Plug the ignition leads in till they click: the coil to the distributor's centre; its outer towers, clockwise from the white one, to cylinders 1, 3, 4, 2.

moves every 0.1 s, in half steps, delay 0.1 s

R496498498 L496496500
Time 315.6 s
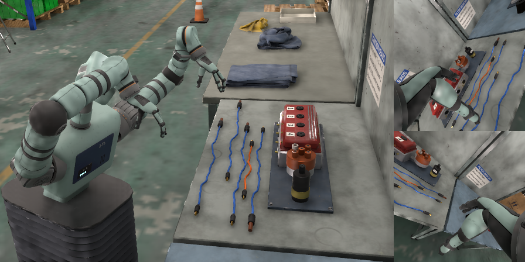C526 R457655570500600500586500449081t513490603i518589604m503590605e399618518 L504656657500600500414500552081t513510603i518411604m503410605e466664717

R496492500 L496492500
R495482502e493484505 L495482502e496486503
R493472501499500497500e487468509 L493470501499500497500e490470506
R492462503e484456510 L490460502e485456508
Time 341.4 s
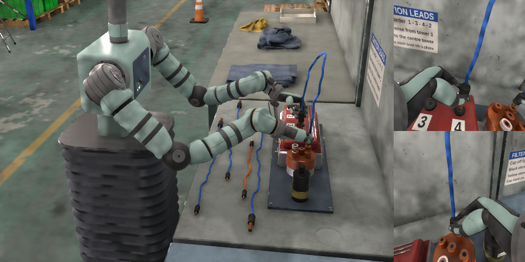C526 R584683600557560556570500429004t515527605i513551605m505538554e475675565 L586680641520559422403500475008t513475605i513447605m505463553e492681700

R498500490t498506498 L501504498
R500502482 L504510497
R500502487
R498502495 L498500499
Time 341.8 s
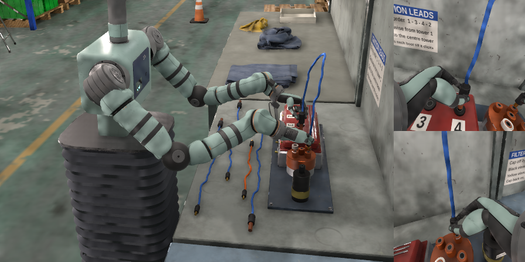C526 R584684597557560556570500429004t514527604i513551605m505538554e475675564 L587682640520559422403500475008t513475605i513447605m505463553e492681700

R496504498 L498498499
R497502501 L497500501
R497502501 L497502501
R497504501 L497504501
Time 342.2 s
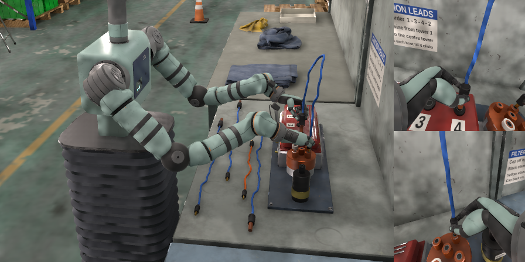C526 R584685597557560556570500429005t514527604i513551605m505538554e474675564 L587683640520559422403500475008t513475605i513447605m505463553e492681700

R497504501496500498500 L498504499
R496502503492500498500 L498502499
R497504505486502497500 L496504500501500498500
R497504505484502496500t499508498i501492498 L496506500499500497500
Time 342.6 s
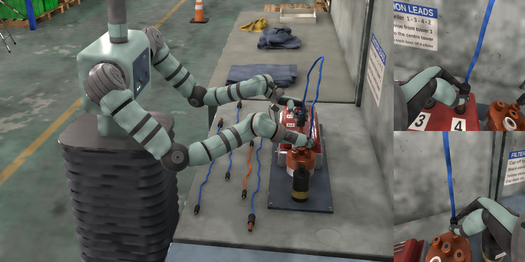C526 R584687597557561555570498429004t514527604i513551605m505538554e474676564 L587684640520559422403500475008t513475605i513447605m505463553e492682700

R497502505490500497500t498507498
Rt498508498i501491497
Rt498509497i502489496m500500499
Rt498511497i502487496
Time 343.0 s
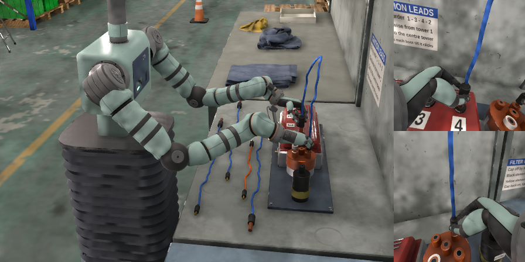C526 R584687598559564550570491429004t515528604i513551605m505538554e474676565 L587685640521558422403501475008t513475605i513447605m505463553e491682700

Rt498513496i502487495
Rt498514495i502485494
hold
Ri503486495
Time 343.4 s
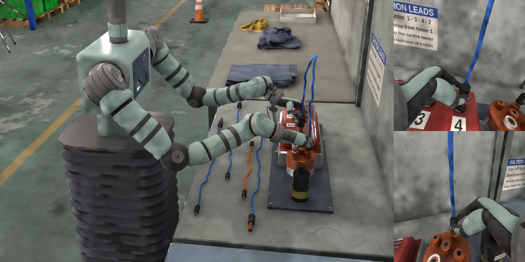C526 R584687598559564550570491429003t514528604i513550605m505538553e474676565 L587685640521558422403501475008t513475605i513447605m505463553e491682700

hold
hold
hold
hold
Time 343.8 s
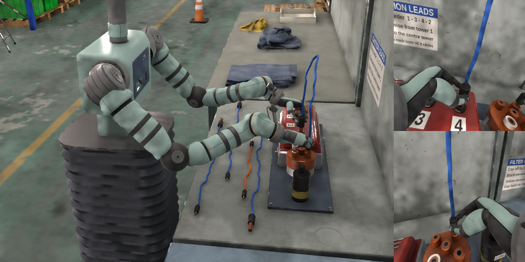C526 R584687598559564550570491429003t514528604i515550605m505538553e474676565 L587685640521558422403501475008t513475605i513447605m505463553e491682700

hold
hold
R500502500499500502500 L498500499
R500504500498500504500t500521491i503478489m500500501 L498504499t502477491i504522491
R499508502t501529485i504470483 L498512499t504469485i506530485
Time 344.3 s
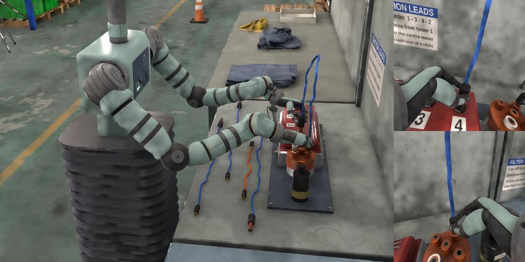C526 R584688598559564550570491429003t514528604i515550605m505538553e474676565 L587685640521558422403501475008t513475605i513447605m505463553e491682700

R499510502t501530485i505470483 L498520499t504469484i506530484
R499514502 L498524499t504468484i506532483m500499499
R501518503m500500499 L499528497
R502520501i506470483 L501528498t503469485
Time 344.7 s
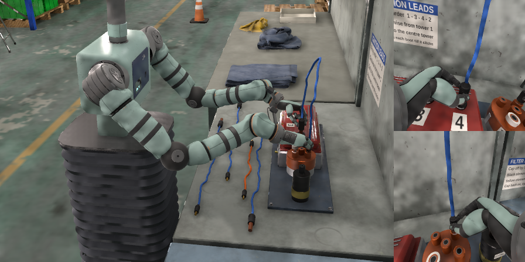C526 R584689598558565549570491429002t515529604i514550605m505538553e474676566 L587689640521558421403501475006t514473604i513446605m505463553e490683700

R503522499 L501534498
R504520502 L501536498501500503500
R504520502t502529485 L502524496
R504520502 L500518496
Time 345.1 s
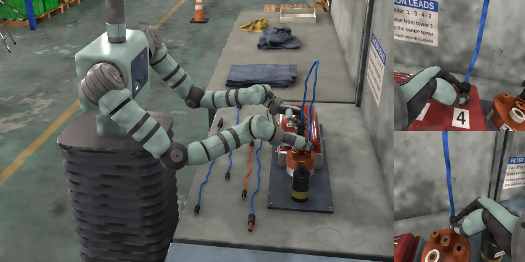C526 R584690598559564549570491429001t516530603i514550605m505538552e474676566 L587693640522557421403502475007t515473604i513446605m505462552e489683700

hold
hold
hold
hold
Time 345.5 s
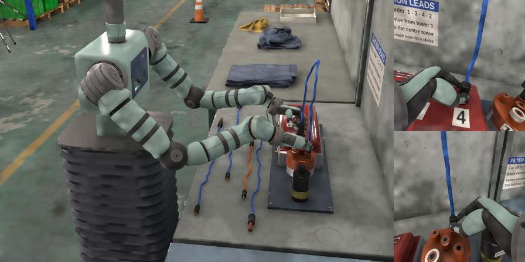C526 R584691598559564549570490429001t517530603i514550605m505538552e474676566 L587693640522557421403502475007t515473604i513446605m505462552e489683700

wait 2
R504512502 L502510496
R502504501499502502500 L501502498501500503500
R500498500500500500500 L499496497500500500500
R499492502501500498500 L498492499
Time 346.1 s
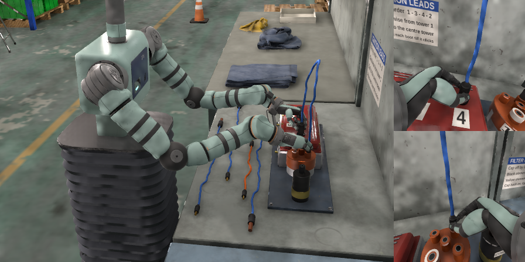C526 R584690598559564549570490429001t517530604i513550605m505538552e474676566 L587693640522557421403502475007t515473604i513446605m505462552e489684700

R499492502e503496495 L498492499
hold
L496494500
hold
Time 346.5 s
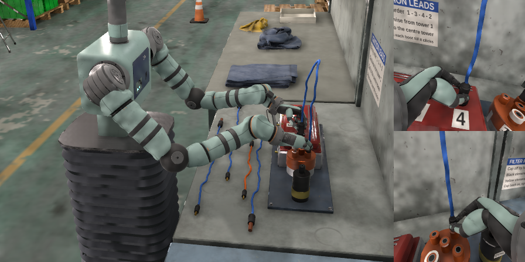C526 R584690598559564549569490429001t516529604i513549605m505538552e473677565 L587692640522557421403502475007t513474604i513447605m505462552e489684700

hold
hold
hold
Rt502530484i506472484 Lt505468484
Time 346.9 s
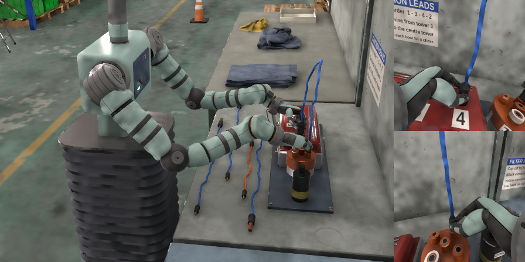C526 R584690598559564549569490429001t516529604i513549605m505538552e473677565 L587692640522557421403502475007t513474604i513446605m505462552e489684700

Rt501522490i504479490 Lt503477491i504524490
Rt500507498i501494498 Lt501493498i501507498
Rt500499500i500501500 Lt500501500i499500500
Rt500499500i500501500 Lt500501500i499499500
Rt501498500i500501500 Lt500501500i500499500
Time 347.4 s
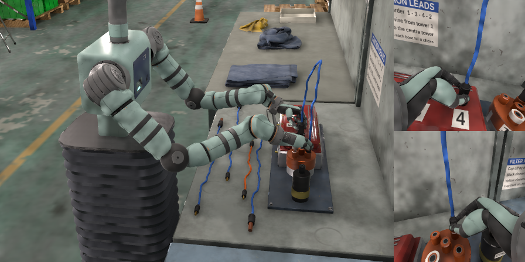C526 R584690598559564549569490429004t515528604i513552605m505538552e473677565 L587692640522557421403502475010t513475604i512445606m505462552e488684700

Rt501498500i500501500 Lt500502500i500498500
Rt500494500i500504500m500500502 Lt500507499i500495499m500500502
Rt499495500i500506499m500499504 Lt500507500i500494499m500501505
Rt498496500i500504500m500499507 Lt500505500i500497500m500502506
Rm500499506 Li500499500m500501506
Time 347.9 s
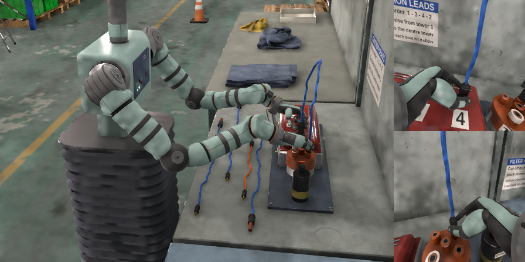C526 R584689598559564549570490429011t515523604i513555605m505537554e473676565 L587692640522557421403502475017t513481604i513440605m505462554e489684700

R495494497t498499500m500500505 L498494504m500500505
R485484490m500500502 L494486517
R472474484m500500502 L485476530t500499500
R455468482496498503500m500500502 L470470538505500498500m500500501
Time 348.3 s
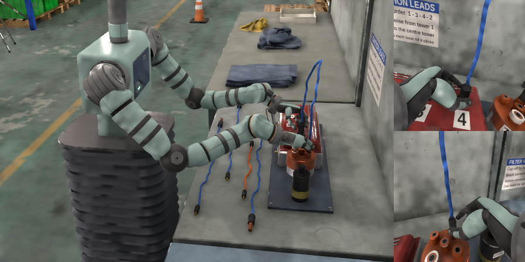C526 R583688597559564549570490429013t513521604i513558605m506536560e473677564 L586691642522557421403502475019t512483604i513439605m505463561e488684701

R441468484490496506500 L457468541513502500500m500500501
R436478493481494511500 L449474535524506501500
R438486503474490516500t500498500i500502500e487504482 L447482525530508502500
R445490508473490518500e495498488 L449488517532508503500t501493499i501507499
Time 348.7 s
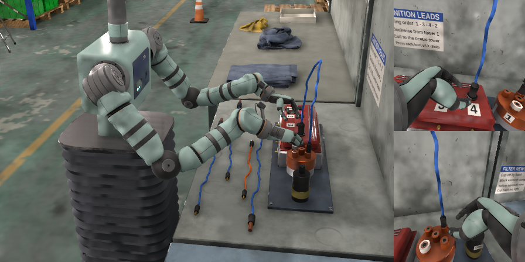C526 R571683594555570545572488431013t513521604i513558605m506536562e467680560 L578685650521565427403505477018t513482604i513439605m505463562e484686708

R450496511473490518500i500501500 L452492512534508504500t500499500i500502500
R452496512471490517500 L453492510535508502500t501491498i501509498m500500499
R453496513471490517500 L453492508535508502500t500502501i500498501m500500501
R456498512473490518500 L454494506535508502500
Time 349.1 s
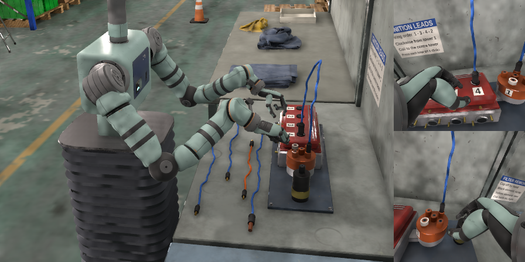C526 R558682596541586531579483441016t513519604i513559605m506536562e465681559 L566684654516583447402509485010t513477603i513445604m505463562e483686712

R459498511473490518500 L456494507534508504500i499496501m500500501
R459498511473490518500e509500513 L458496508534508504500
R458498513473490518500e508500515 L461498507535508502500
R459500511471490517500 L462500510535506502500
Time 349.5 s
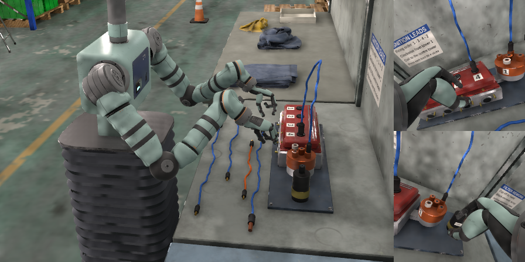C526 R549683598527595515586483451016t513519604i513559605m506536562e466682562 L557684657512595470401510493015t513480605i513441605m505463563e483686712

R460502509471490517500 L462504513534506504500
R461508507473490518500 L466508514534508504500e502498501
R461512507473490518500e502502510 L469514518535508502500e499498506
R464518504473490518500e505498498 L474520521534508504500e496502507
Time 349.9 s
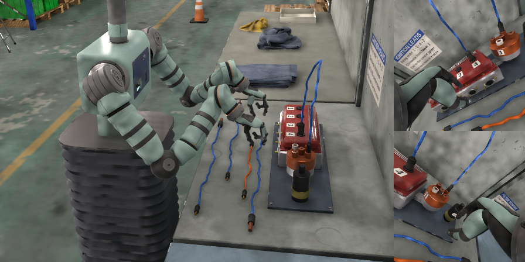C526 R541684599516599498590485460016t513519604i513559605m506536562e466683566 L550686660510599491400510500015t513480605i513441605m505463563e483686712

R468524497473490518500 L480526521532508503500
R474532494473492518500 L487530522533506501500
R479538492471492517500 L491532522535506502500
R484542487471490517500 L495536524534508504500
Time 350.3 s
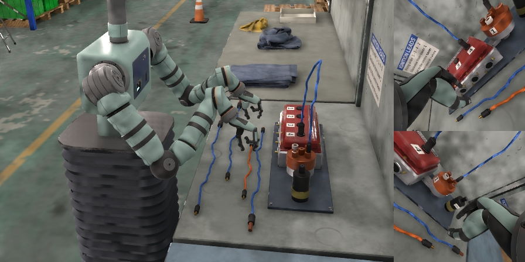C526 R534690598504597478595489470016t513519604i513559605m506536562e465684566 L546692666509598516401507507015t513480605i513441605m505463563e482686714

R489546486473490518500 L497542523534508504500
R490552488476490517500 L496546521532506503500
R492554489478492513500 L496548518529506501500e506490519
R495552493484494510500 L498548513521504499500e506490519
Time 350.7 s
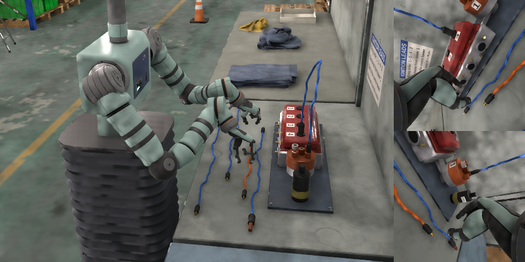C526 R531701595494590458598496479016t513519604i513559605m506536562e464684565 L545701672508591541401502514015t513480605i513441605m505463563e482685717

R496548496490496506500 L498546508512502499500e503494513
R496538498 L496538503504502500500e501496507
R498526499 L497528501
R497512501 L498514499
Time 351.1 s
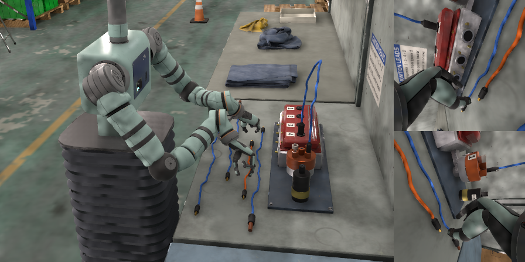C526 R531712594491586449598500482016t513519604i513559605m506536562e464683562 L545712674509586551401501517015t513480605i513441605m505463563e483684721

L498502499499500502500
hold
hold
R498512499 L496512498
